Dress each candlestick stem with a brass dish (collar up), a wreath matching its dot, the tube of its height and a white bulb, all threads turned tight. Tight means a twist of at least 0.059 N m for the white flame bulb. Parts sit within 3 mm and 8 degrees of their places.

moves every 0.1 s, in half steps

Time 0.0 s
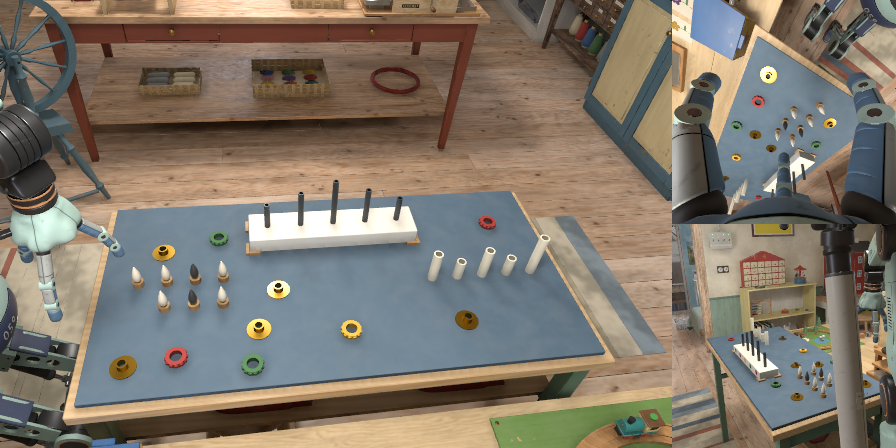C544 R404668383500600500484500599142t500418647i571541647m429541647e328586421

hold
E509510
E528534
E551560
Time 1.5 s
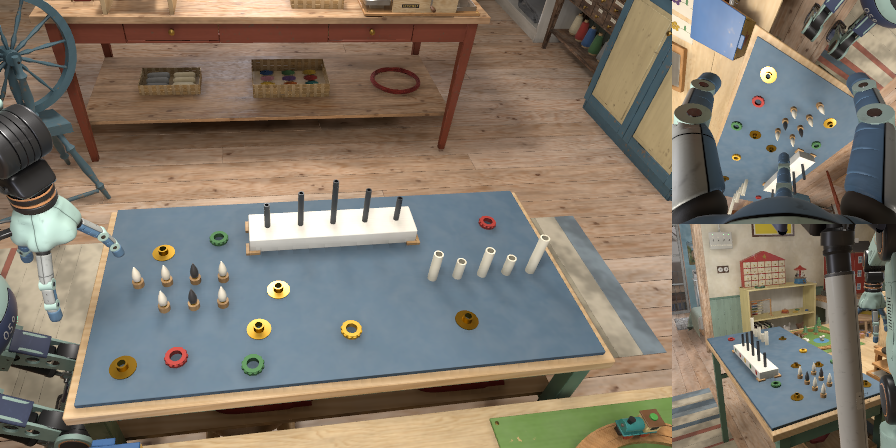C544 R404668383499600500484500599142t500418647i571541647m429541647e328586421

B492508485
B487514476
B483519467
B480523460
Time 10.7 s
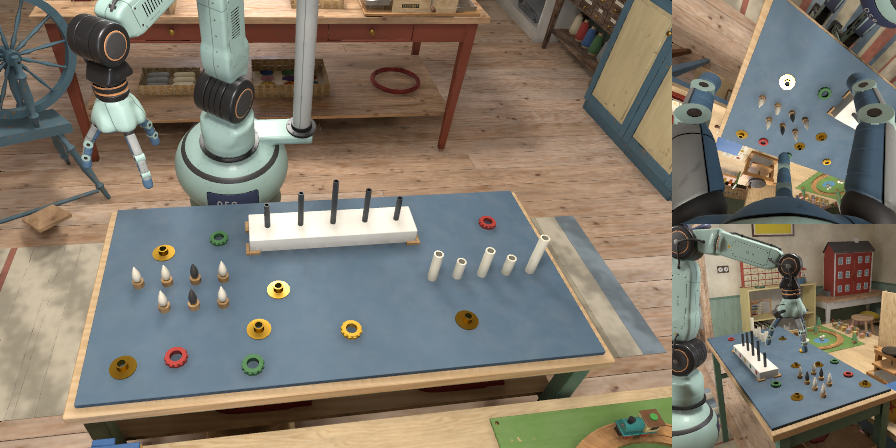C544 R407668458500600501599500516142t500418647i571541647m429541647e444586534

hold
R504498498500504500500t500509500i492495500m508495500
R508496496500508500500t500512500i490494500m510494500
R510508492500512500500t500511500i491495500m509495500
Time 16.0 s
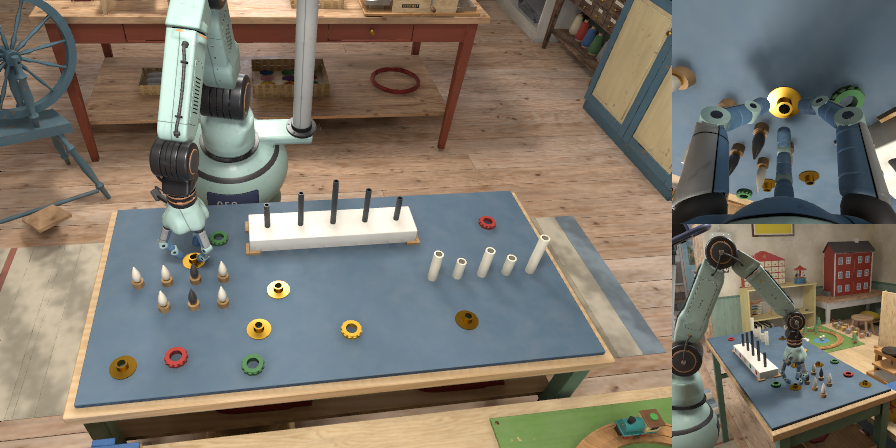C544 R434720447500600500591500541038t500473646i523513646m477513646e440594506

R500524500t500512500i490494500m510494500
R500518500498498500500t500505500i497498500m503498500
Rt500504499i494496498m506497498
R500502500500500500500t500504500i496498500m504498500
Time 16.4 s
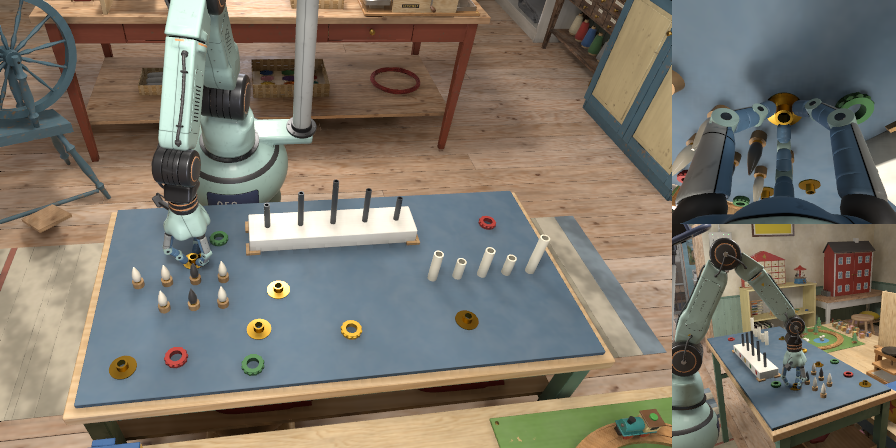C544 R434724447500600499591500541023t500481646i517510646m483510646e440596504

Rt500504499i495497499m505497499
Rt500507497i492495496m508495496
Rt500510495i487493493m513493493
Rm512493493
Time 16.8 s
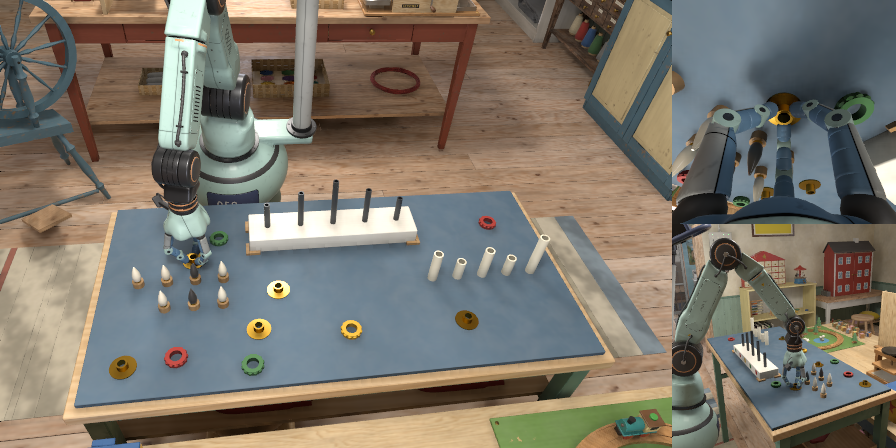C544 R434724447500600500591500541017t500483646i514508646m486508646e440596504

R500496500i489494494
R500482500500504500500
R504464500500510500500i489493494
R518442503500520500500
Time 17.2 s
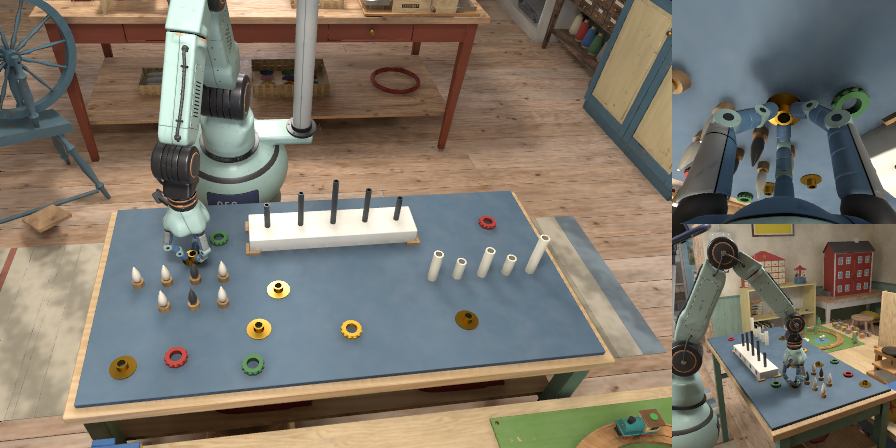C544 R434720447500600500593500538016t500484646i514508646m486508646e440594506

R536424506500532500500
R559422511500538498500
R579426516500542498500
R591438520500542500500
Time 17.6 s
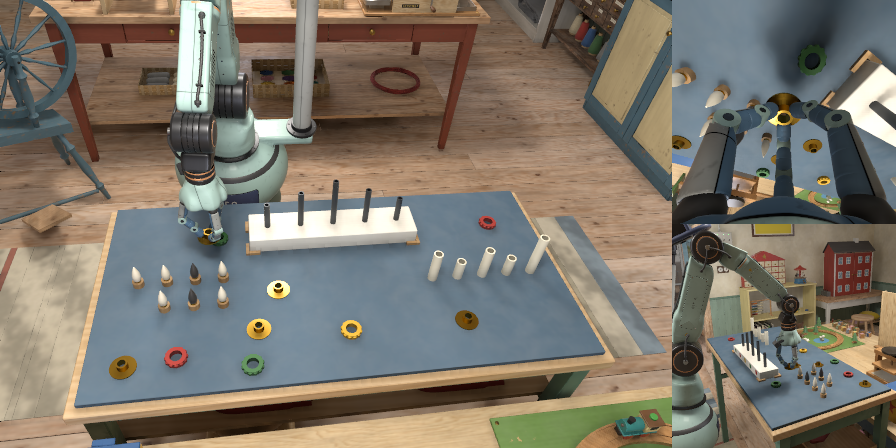C544 R446704449500600499599500511016t500484646i514508646m486508646e443589520

R597446524500544500500
R599456529500544498500
R596468536502540496500
R576484541502534498500
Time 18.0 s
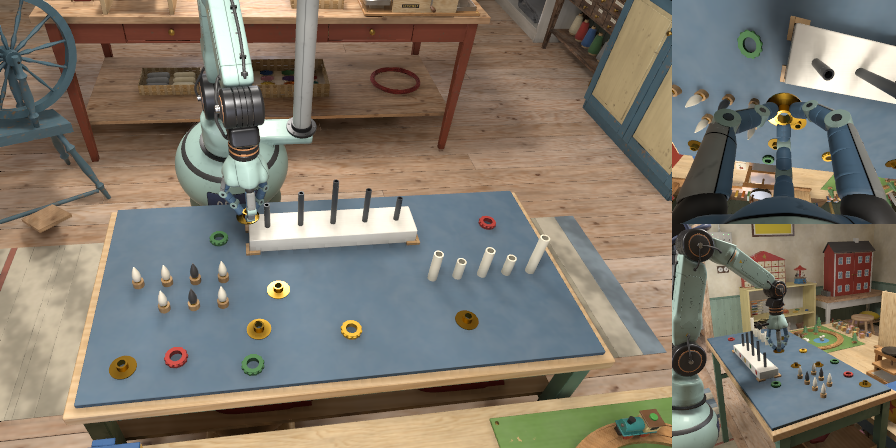C544 R467694455499600499598501479016t500484646i514508646m486508646e442587527

R552498542500528498500
R525504531500516498500
R507506518502508498500
R500504508
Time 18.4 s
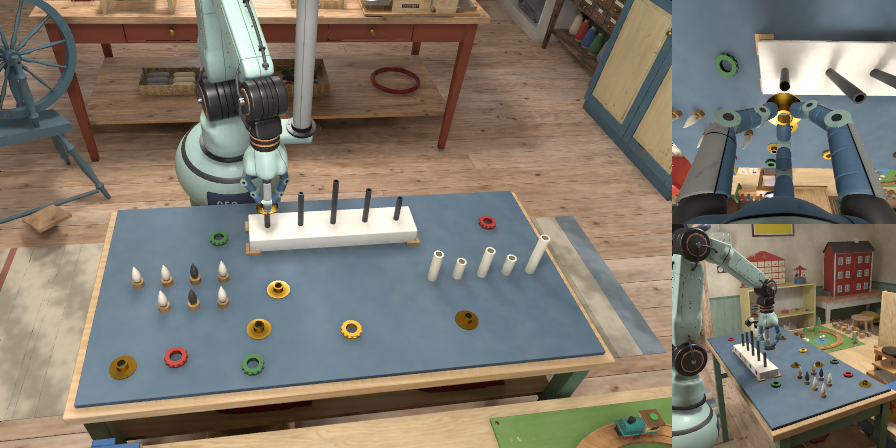C544 R474694462499600499594500465016t500484646i514508646m486508646e441587530

hold
hold
Rm512495494
R500502502
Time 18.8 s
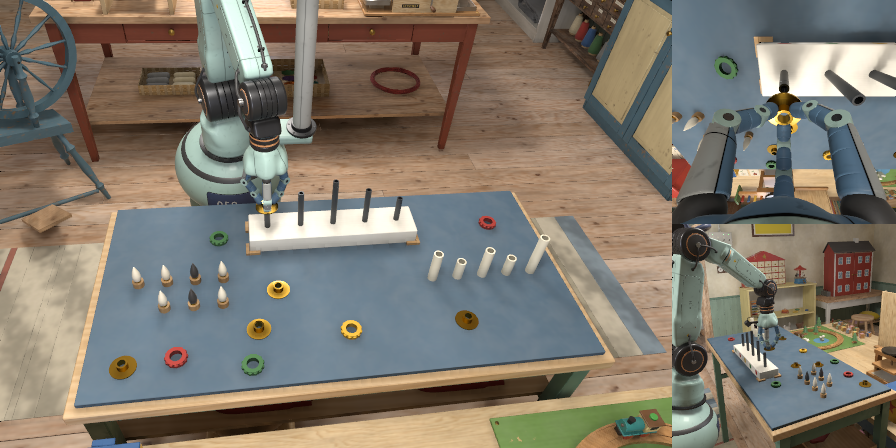C544 R474694462500600499594500465016t500484646i514508646m486508646e441587530

R498502510
R497504520
R495506524
R495508524
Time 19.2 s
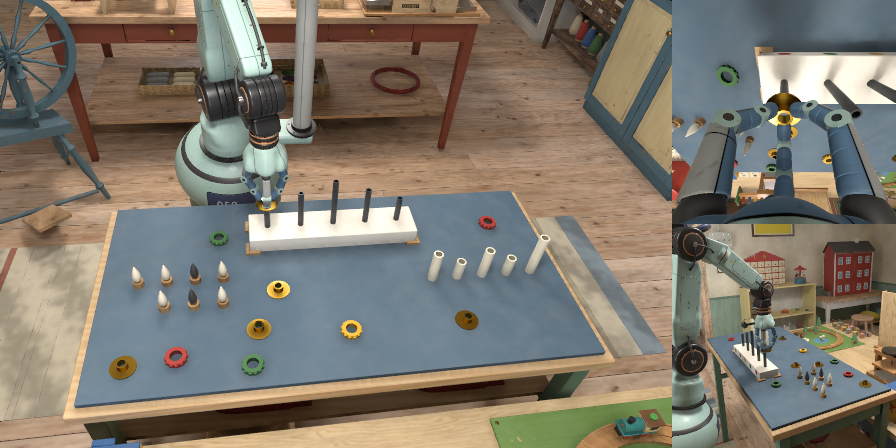C544 R474695467500600499594500465016t500484646i514508646m486508646e440586533

R499508516
R500508506
R500506500
hold
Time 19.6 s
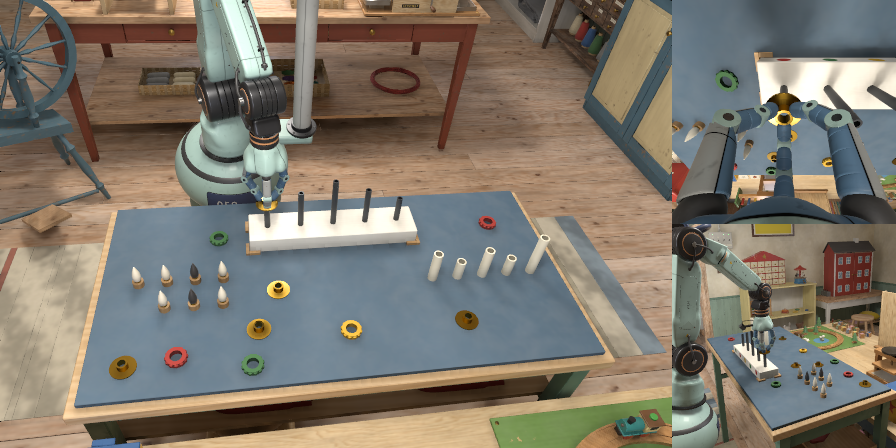C544 R474697468500600499594500465016t500484646i514508646m486508646e440586533

hold
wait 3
R500502500
R498506500
R498510500
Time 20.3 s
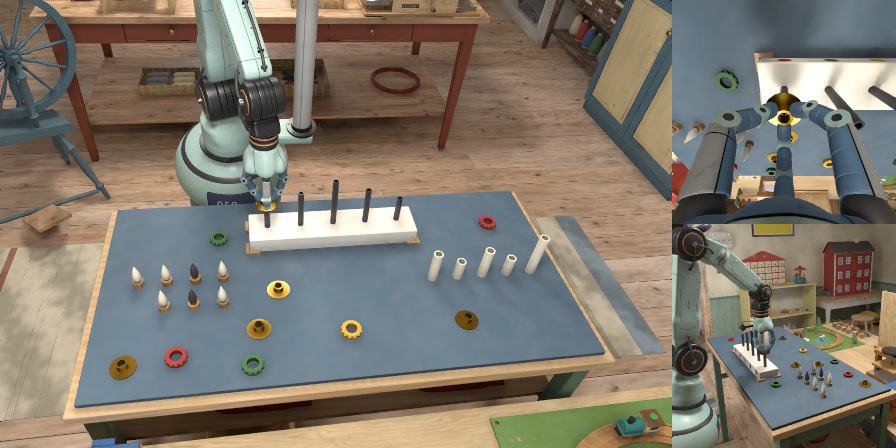C544 R473698468500600499594500465016t500484646i514508646m486508646e440586533

R500512500
R500508500
hold
hold
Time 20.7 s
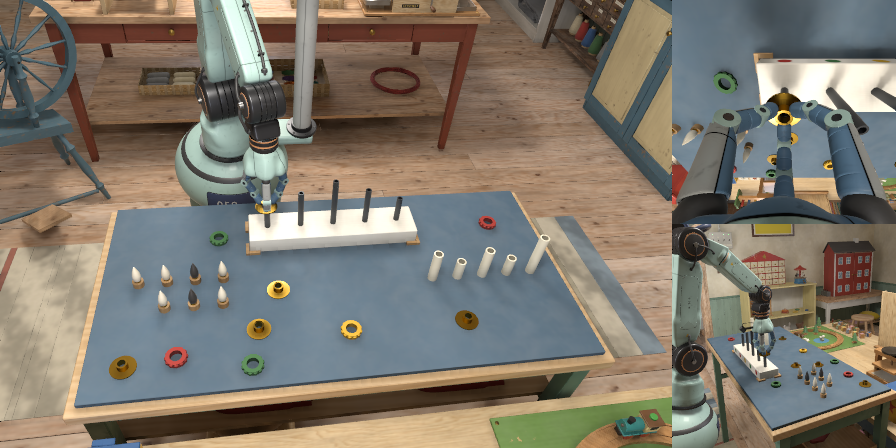C544 R473699468500600499594500465016t500484646i514508646m486508646e440586532

R500520500
R502542500
R502556498
R500560500500500502500
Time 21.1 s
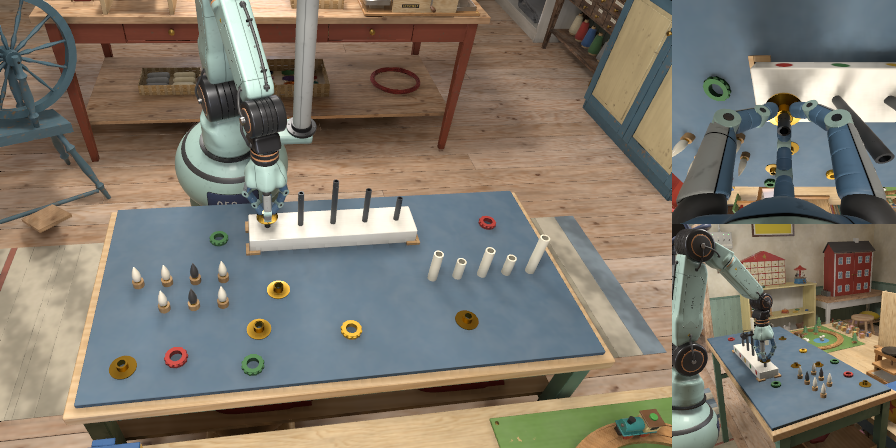C544 R473709468499600499594500465016t500484646i514508646m486508646e443587527

R500546500
R500530500t500506497i492494495m509495495
R500516500500498500500t500502499i497498499m503498499
R500504500500496500500t500499500i501501500m499501500
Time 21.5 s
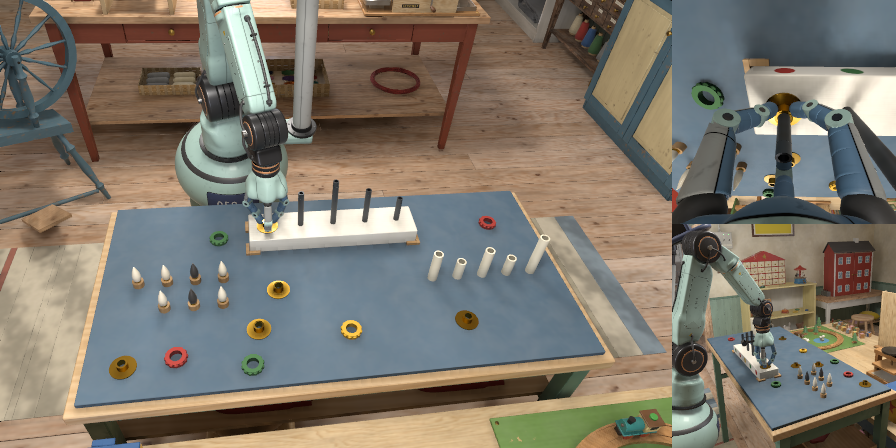C544 R473714468499600499594501466017t500483646i514508646m486508646e445589521

Rt500497500i503502500m497502500
Rt500495500i504503500m496503500
Rt500491500i508505500m492505500
Ri507504501m493504501
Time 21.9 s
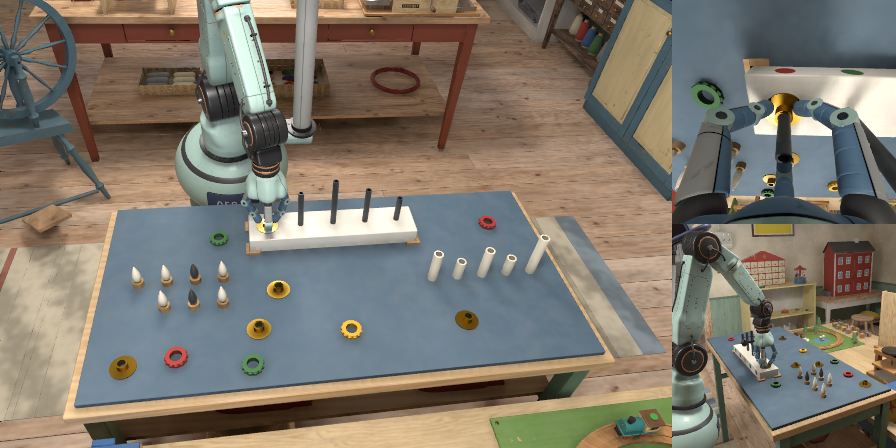C544 R473715468499600499594501466031t500476646i520511646m480512646e445589522

Rt500494501i507504501
R500496500t500498500i505503501
R500478500i505503501
R500456500i501500500
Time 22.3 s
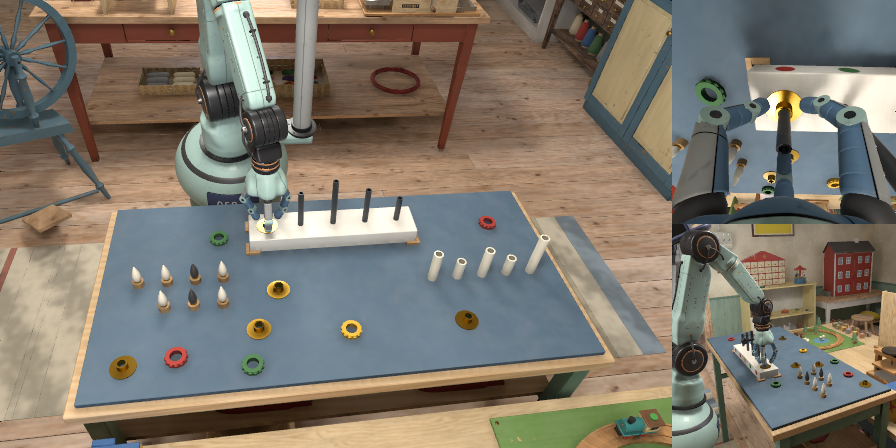C544 R473711468499600499594501466040t500473646i525515647m477514647e445588523

R500434502i499499500
R498424498t500500501i498499500
R489430482
R476446463
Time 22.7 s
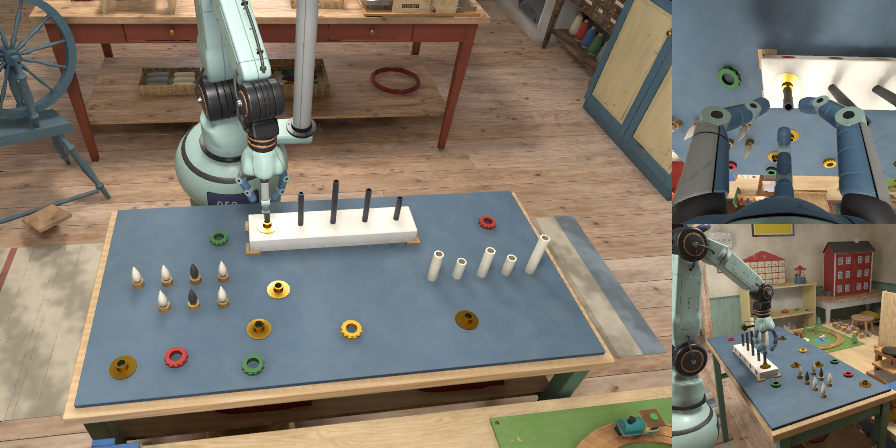C544 R472696466499600499594501466039t500473647i524514647m477514647e440586532

R459466434
R444482412500500500500
R437494401
R437500399
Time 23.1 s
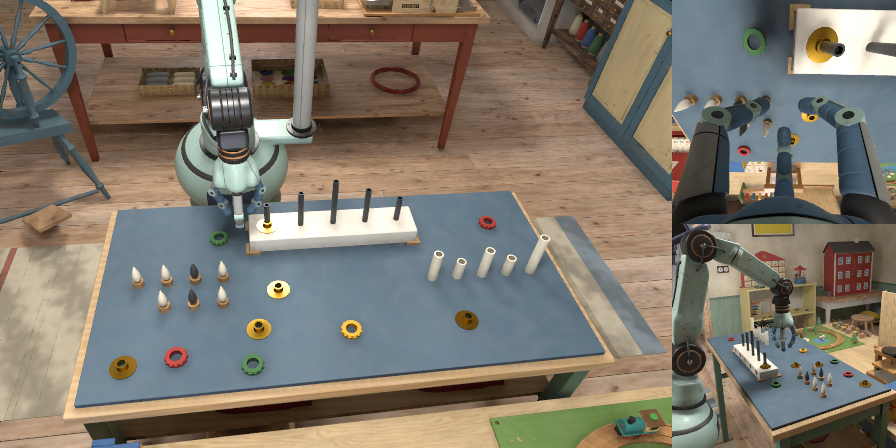C544 R461692449500600500594500466038t500473647i524514647m477514647e443588524

R435506399
R435508399
R437510399498502500500
R437514399
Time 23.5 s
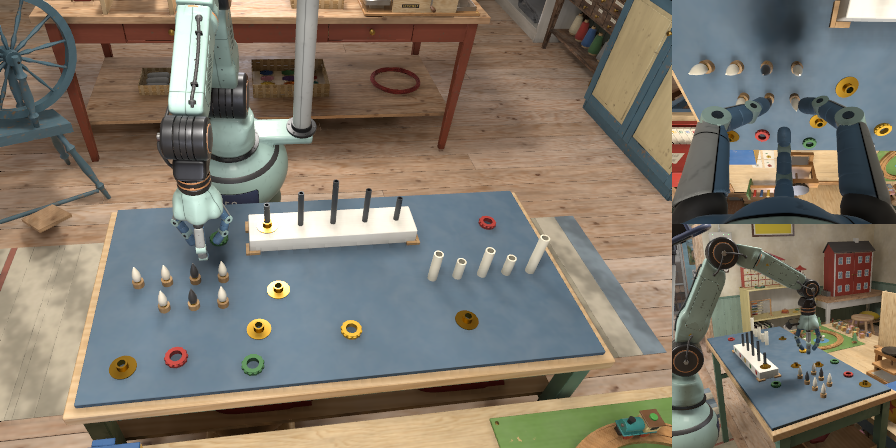C544 R446694424500600500594500466038t500473647i524514647m477514647e443594506

R437518401
R437520399
R437522401
R439526403
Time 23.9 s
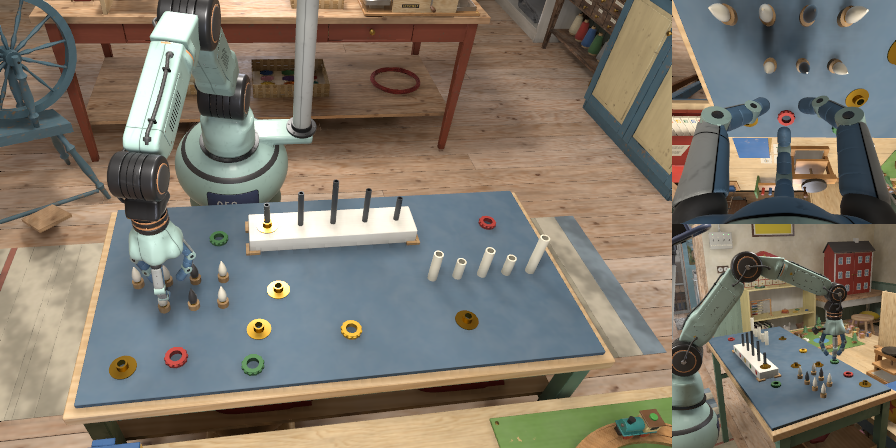C544 R431698403500600500594500466038t500473647i524514647m477514647e439606487

R439532403
R442538405
R446548410498502500500
R452558420
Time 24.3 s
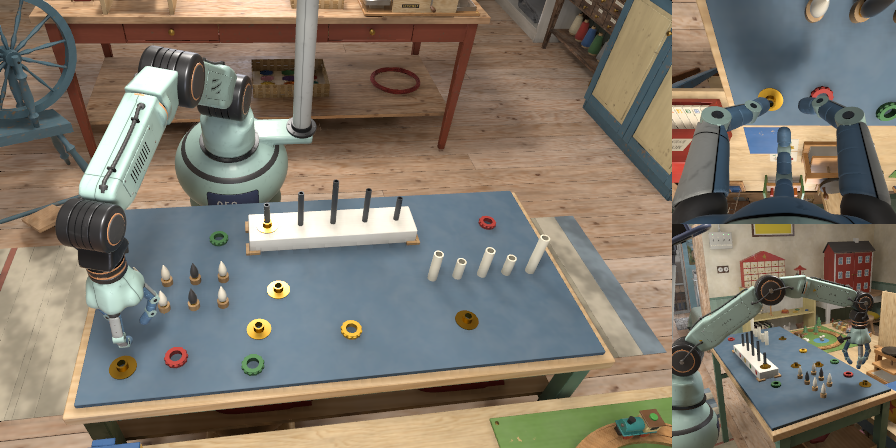C544 R419707383500600500594500465038t500473647i524514647m477514647e432626469

R467558445
R485548475
R496526492
R500508498
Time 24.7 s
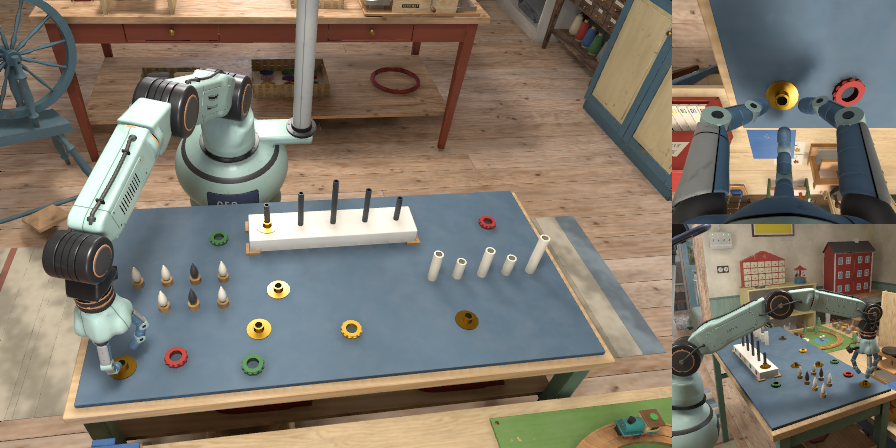C544 R415715377500600500594500465038t500473647i524514647m477514647e429639462

R502502498500500500500
hold
hold
R498516502
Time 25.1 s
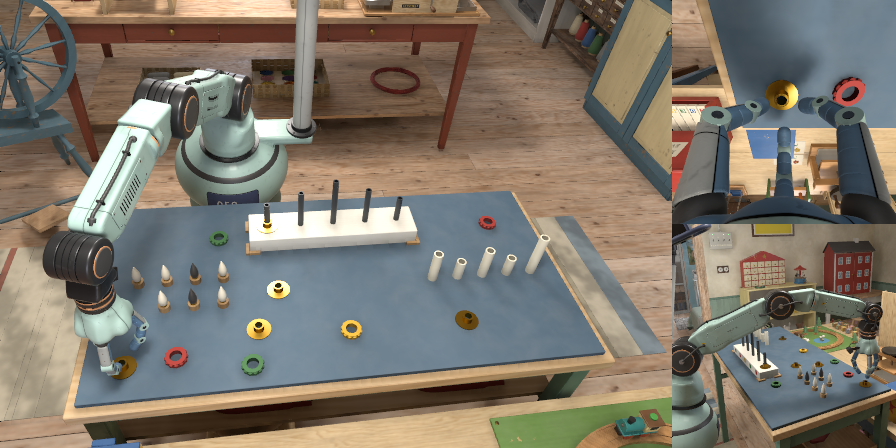C544 R416715377500600500594500465038t500473647i524514647m477514647e429639462

R496530502
R496536500
R498532500t500507500i495497500m505497500
R500526500t500512500i490494500m510494500
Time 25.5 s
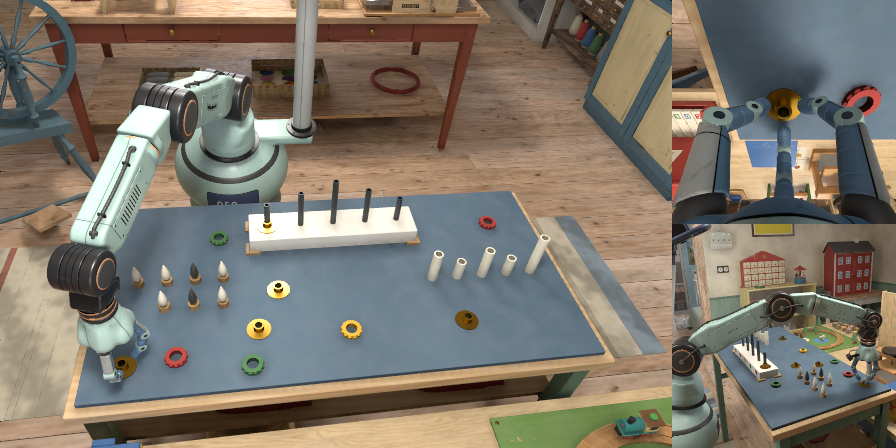C544 R415723377500600500594500465033t500476647i521513647m479513647e429641461

R500518500t500507500i494497500m505497500
R500510500t500505498i494496498m506496498
Rt500509496i490494495m511494495
Rt500512495i486492493m514492493
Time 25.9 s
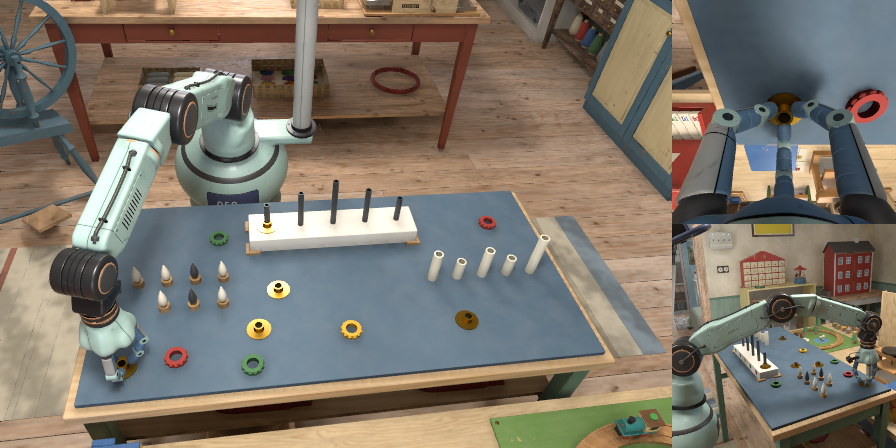C544 R415725377500600500594500465017t500484646i515509645m486508645e429642461

Rt500509496i489494495m510494495
Rm510494495
Ri490493495
R500496500t500509496
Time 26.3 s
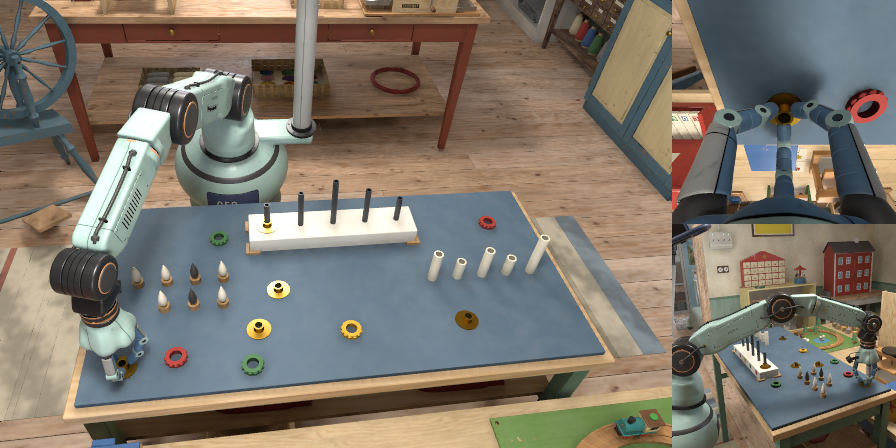C544 R415725377500600500594500465016t500484646i514509646m486508645e429641461

R502480502i489493494m511494494
R506462508
R523446529m512493494
R542434550i488492494
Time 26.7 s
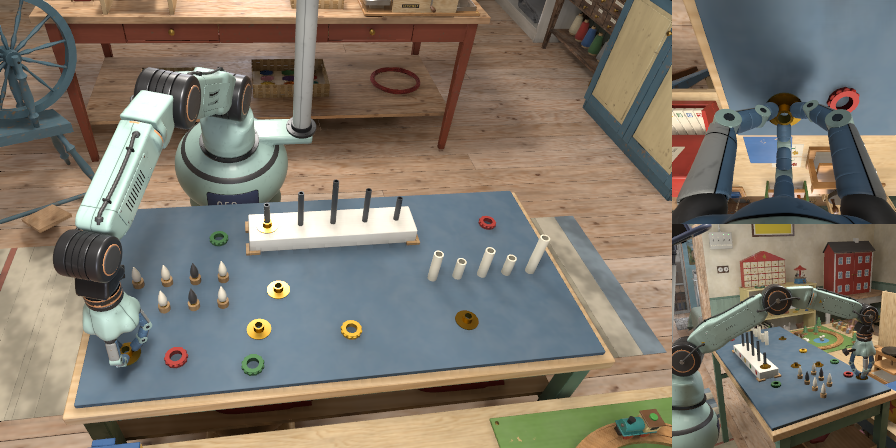C544 R419715382500600499594500465016t500484646i514509646m486508645e430634464

R557436569
R566442581
R570450587
R574456589
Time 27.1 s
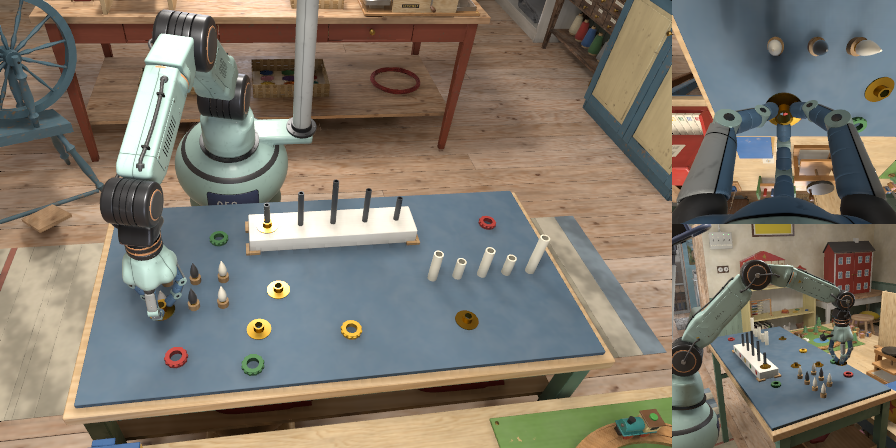C544 R431704397500600499594500465016t500484646i514508646m486508646e438613480

R574462589
R574464589
R574466591
R574468591
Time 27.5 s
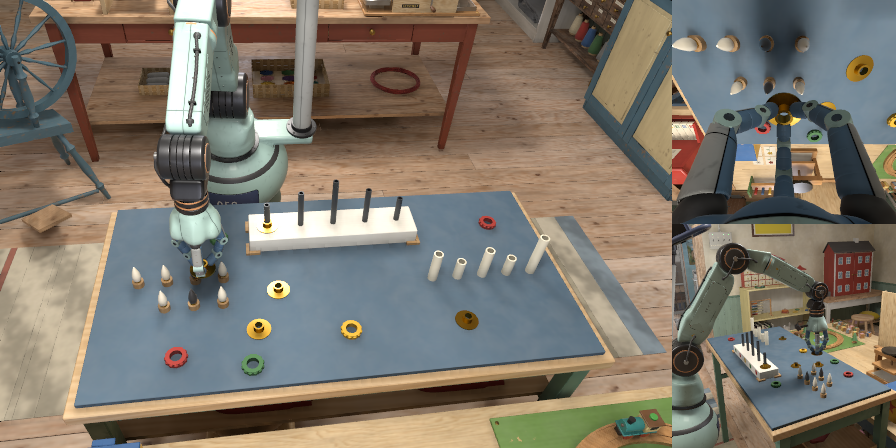C544 R450696420500600499594500465016t500484646i514508646m486508646e444599498

R576472591
R576474591
R576474593
R576476593
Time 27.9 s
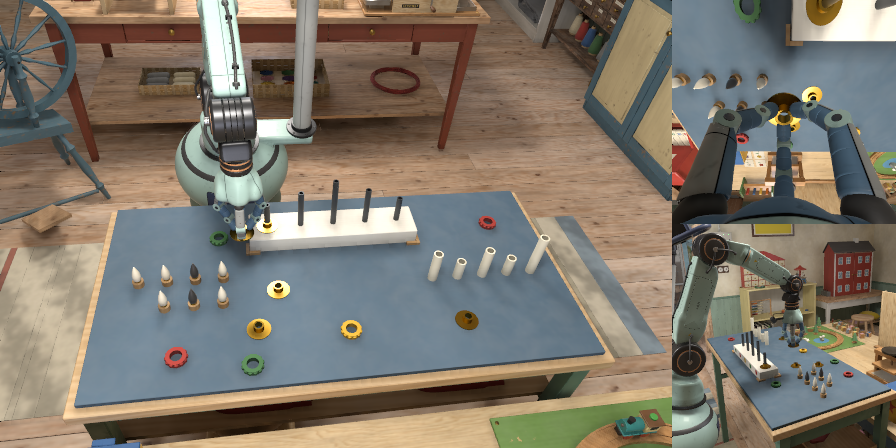C544 R466690440499600499594500465016t500484646i514508646m486508646e445591515

R578478591
R578482591
R578486593
R576490589
